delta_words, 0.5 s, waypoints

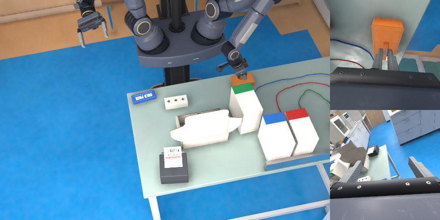R -402 1338 1320, 23 28 -93, -93 34 -13, 110. L 296 1607 1291, 38 92 6, -18 1 98, 11. Base. Camera 1659, -5 82 57, 100 6 0

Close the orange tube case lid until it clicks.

R up 1 L up 34 away 1 tipaway 0 close 11 B500500500
